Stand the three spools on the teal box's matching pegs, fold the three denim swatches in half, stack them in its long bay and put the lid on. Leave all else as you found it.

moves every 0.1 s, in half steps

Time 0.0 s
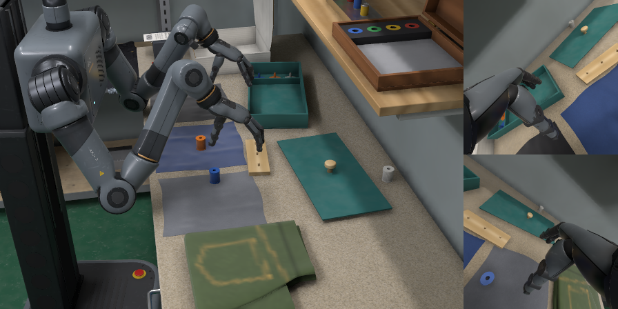C532 R499708606500600500600500498096t517487622i529606624m506607625r482607621e424729583 L496711702500600500400500502096t517513622i529394623m506393625r482393621e419731725

hold
hold
Re494496498 Le493496500
R500502500e487492498 L500502500e486490503
Re481488497 Le481486504
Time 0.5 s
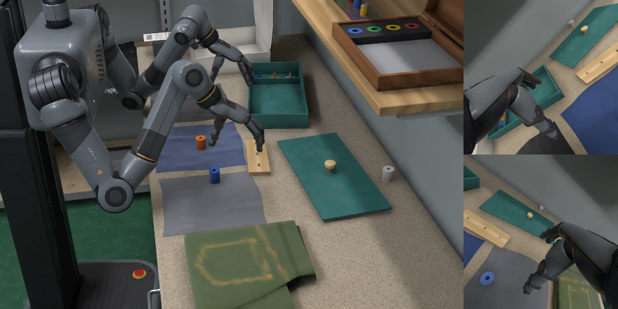C532 R499708606500600500600500498096t517487622i529606623m506607625r482607621e423728583 L496711702500600500400500502096t517513622i529394623m506393625r482393621e418730725

Re478484497 Le476482503
Re473480497 Le472478503
Re470476495 Le469474504
Re468472494 Le466470504
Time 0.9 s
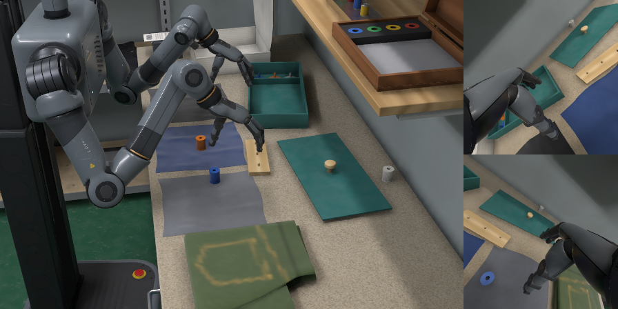C532 R499708606500600500600500498096t517487622i529606623m506607625r482607621e418723582 L496712702500600500400500502096t517513622i529394623m506393625r482393621e412725726

Re467470495 Le465466503
Re466468497 Le466464504
Re469468496 Le467464502
Re469466496 Le468464501
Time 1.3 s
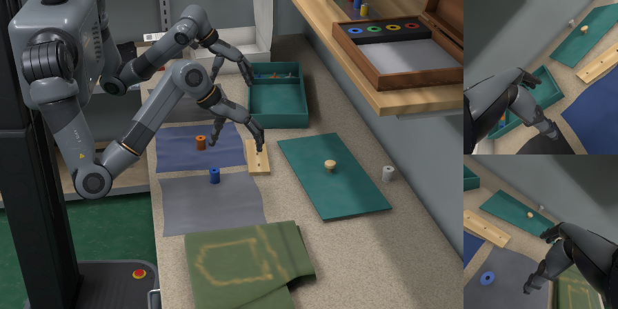C532 R499708606500600500600500498096t517487622i529606623m506607625r482607621e411716581 L496712702500600500400500502096t517513622i529394623m506393625r482393621e405717726

R500500500e473468497 Le471466500
Re475470498 Le474468502
Re479472498 L499500502e479470503
R500498500e482476498 Le483474501
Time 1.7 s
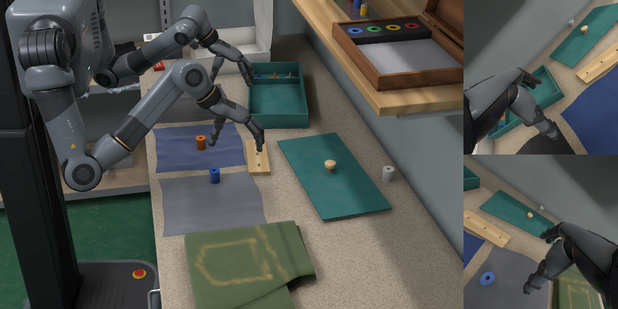C532 R499708606500600500600500498096t517487622i529606623m506607625r482607621e405709580 L496712702500600500400500502096t517513622i529394623m506393625r482393621e400710727

Re487480498 Le488480500
hold
Re496492499 L500498500e496492499
L500498500
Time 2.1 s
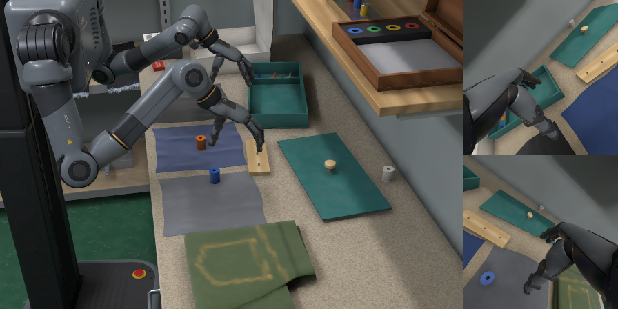C532 R499708606500600500600500498096t517487622i529606623m506607625r482607621e403707580 L496711702500600499400500502096t517513622i529394623m506393625r482393621e398707727

hold
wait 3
Lr500505501
Lr502527499
Lr505559478
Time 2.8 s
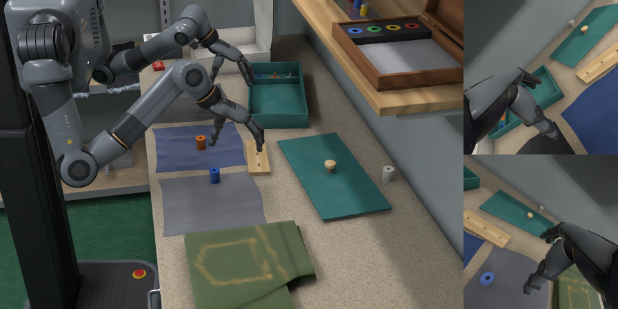C532 R499708606500600500600500498096t517487622i529606623m506607625r482607621e403706580 L496711702500600499400500502096t517513622i529394623m506393625r482397622e397707727

Lr504558453
Lr502534450
hold
hold
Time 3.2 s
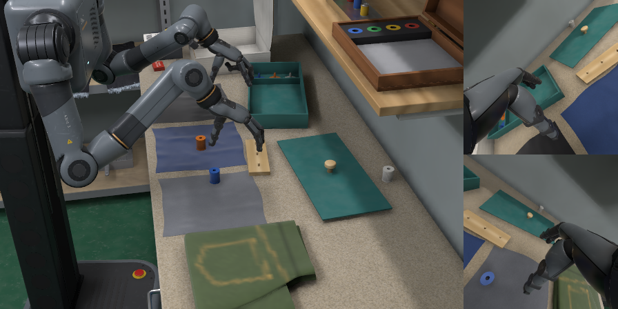C532 R499708606500600500600500498096t517487622i529606623m506607625r482607621e403706580 L496711702500600499400500502096t517513622i529394623m506393625r487460571e397707727

Lr500500496
hold
Rr500495501
Rr502473499
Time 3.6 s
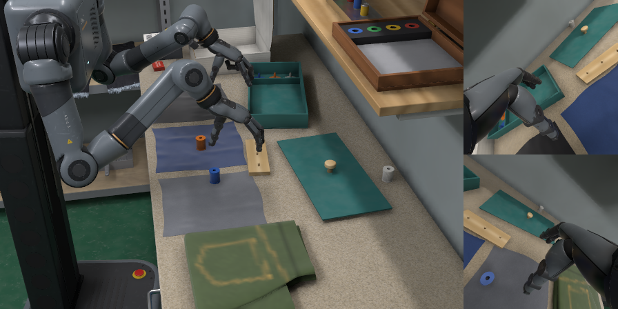C532 R499708606500600500600500498096t517487622i529606623m506607625r482603622e403706580 L496711702500600499400500502096t517513622i529394623m506393625r487460567e397707727

Rr505441478
Rr504442453
Rr502466449
Rr500492468
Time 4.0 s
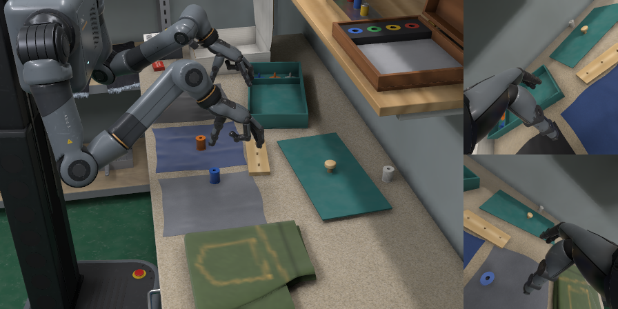C532 R499708606500600500600500498096t517487622i529606623m506607625r487540579e403706580 L496711702500600499400500502096t517513622i529394623m506393625r487460567e398707727

Rr500499491
Rr500500497
R500500507t500504501i500496501m500496500 L501500506t500496501i500504501m500504500
R501502527t500510502i499491501m500490500 L506504523501502498500t500490502i499509501m500510500
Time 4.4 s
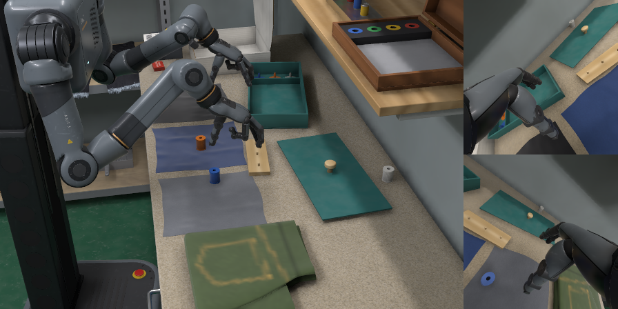C532 R499708607500600500600500498096t517490623i529603624m506605625r487540567e403706580 L496711703500600500400500502096t517511623i529397624m506395625r487460567e398707727

R505504551499498497500t500510501i499489501m500488500 L513508547499504497500t500490501i499511501m500512500
R510508576t500511501i499488500m500488500 L521510574501506496500t500489501i499512500m500512500
R509510595499496497500t500512500i499489500m500488500e528498523 L524512590501506496500t500488500i499511500m500512500
R510510602499496497500t500512500i499489500m500488500e535492509 L526514596499506494500t500488500i499511500m500512500
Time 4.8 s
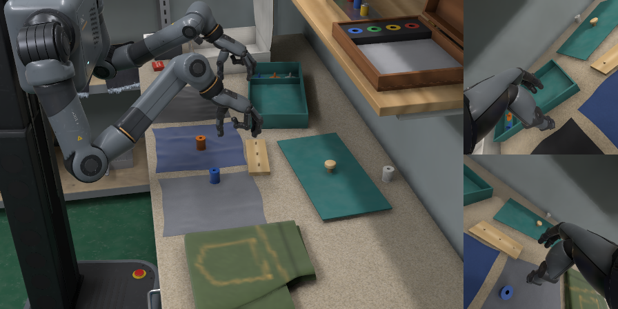C532 R501710622501600500600499500071t517502624i527589625m506591625r487540567e408706585 L500714717502600500400502506071t517498624i527411625m506409625r487460567e396705732

R509512599501498496500t500511500i499489500m500488500e542490506 L527514594499506494500t500489500i499511500m500512500
R510512598502498497500t500502500i500499500m500499500e547488509 L527514594502506494500t500498500i500501500m500501500
R509512599502496497500t500511499i500495499m500495499r500500498e549486516 L527512594502508494500t500489499i500505499m500504499r500500498
R510510602t500502500i500497500m500497500r500501500e554482519 L527514597499508494500t500498500i500503500m500503500r500499500
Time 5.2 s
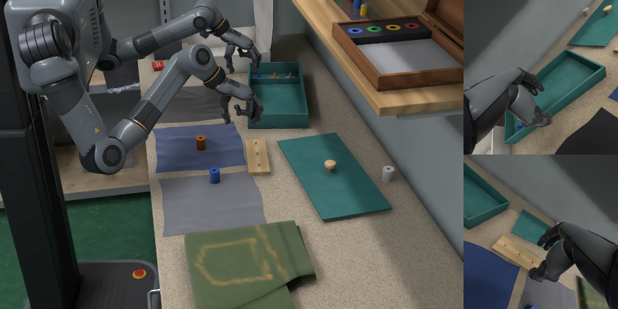C532 R503712644504600500600496502053t517512624i527582625m506582624r487540566e418704587 L506717738506600499401506512054t517488624i527418625m506418624r487460566e397702740

R510510602501496496500t500503500m500496500r500500501e564476516 L527520594499506494500t500497500r500500501
R511510600501496496500t500508500i500495500m500496500r500500499e572466511 L525530586500506493500t500492499i500505500m500505500r500500501
R510512598502496497500t499500500i500499500m500499500r500499500e576458516 L520540568t499500500i500501500m500501500
R508512596501496498500t500499500e576450523 L511540541501502498500t500501500
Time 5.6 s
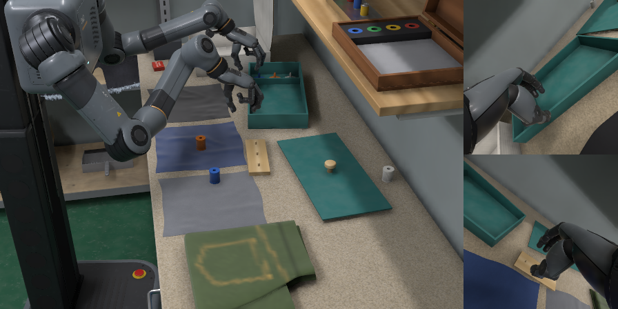C532 R506715669506600500600494504042t517518624i526576625m506577624r487540566e433696592 L512725757510600498402510516042t517482623i526424625m506423624r487460567e399699746

R507512598501496498500i500502500r500500501e572446536 L503534517i500498500
R510512598502498497500e553456554 L501518503501500498500
R511510600502496497500e531470573
R510510602502496497500e517474583
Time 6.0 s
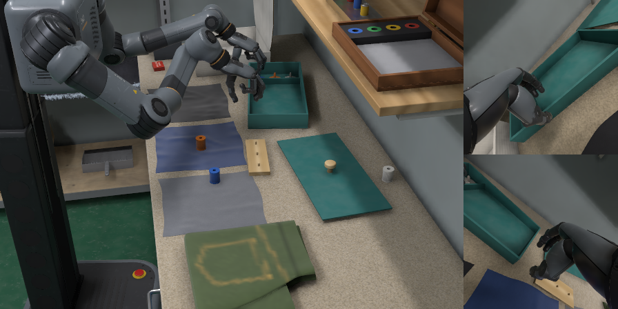C532 R509718691508600500599492506046t517515624i526578625m506578624r487540567e445687604 L513728758510599499402510517046t517484624i526422625m506422624r487460567e399699745

R506516600502496497500e520462578
R507528591502496497500e527448568
R507538574e525448557
R504540541501498498500e515464536
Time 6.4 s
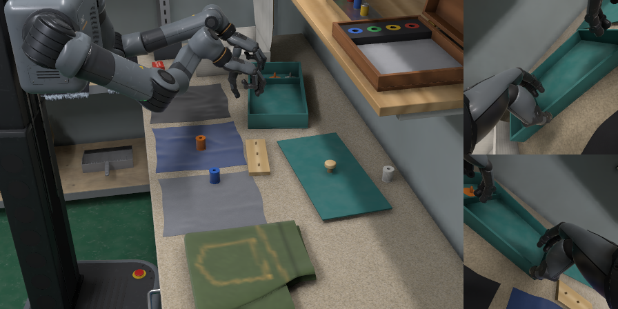C532 R510725709510599500599490508046t517515624i526578625m506578624r487540567e450677619 L513728758510599499402510517046t517484624i526422625m506422624r487460567e399699745

R501532517e506482516 L500498500
R499518504e502494504
hold
hold
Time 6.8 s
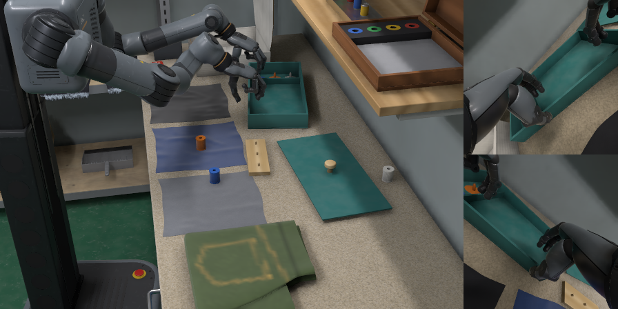C532 R510728710511599501599489508046t517515624i526578625m506578624r487540567e451674622 L513728758510599499402510517046t517484624i526422625m506422624r487460567e399699745

hold
R498518499t500505500i500496500m500496500e503498499 L499518497t500495500i500504500m500504500
R498538496t500506500i500495500m500495500e504494501 L501538496i500505500m500505500
R499542497i500495500m500495500e505490503 L499544497500502500500t500495500i500505500m500505500
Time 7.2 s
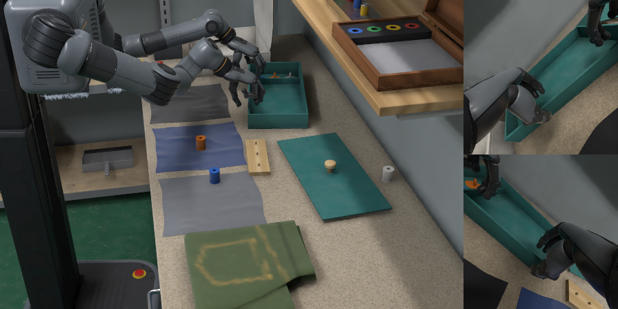C532 R510733709510599501599490508037t517520624i526574625m506574624r487540567e452674622 L513733758510599498402510517038t517481624i526426625m506426624r487460567e399700744

R501534498t500505500i500495500m500495500e506488506 L501536498t500496500i500505500m500505500
R500520500t500504500i500495500m500495500e502494504 L500520500t500496500i500505500m500505500
Rt500504500i500495500m500495500e501498503 Lt500496500i500505500m500505500
Rt500504500i500495500m500495500 Lt500496500i500505500m500505500
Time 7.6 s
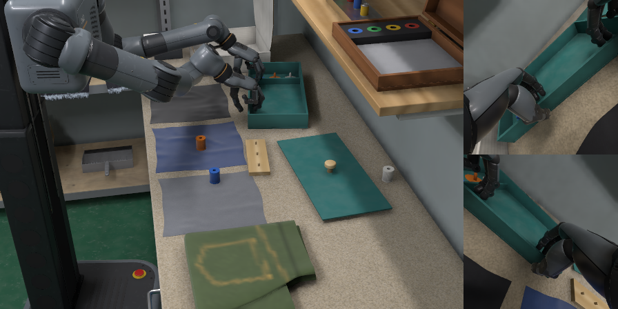C532 R510737709510599501599490508027t517524624i525568625m506568624r487540567e452672623 L513737758510599498402511517028t517476624i525432625m506432624r487460567e399700744

Rt500505500i500495500m500495500 Lt500496500i500505500m500505500
Rt500505500i500495500m500495500 Lt500496500i500505500m500505500
Rt500505500i500495500m500495500 L500500500t500496500i500505500m500505500
R500500500500502500500t500505500i500495500m500495500 Lt500496500i500505500m500505500
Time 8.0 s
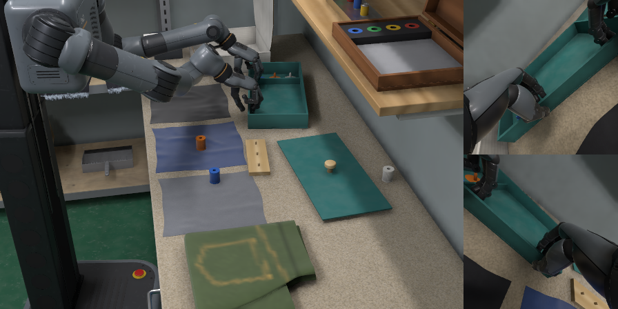C532 R510737709510599501599490508015t517530624i525562625m506561625r487540567e452672623 L513737758510599498402511517017t517472624i525438625m506438625r487460567e399700744

Rt500505500i500495500m500495500 Lt500495500i500505500m500505500
Rt500505500i500495500m500495500 Lt500495500i500505500m500505500
Rt500505500i500500499m500495500 Lt500495500i500505500m500505500
Rt500505500m500500499 Lt500495500i499505500m500505500
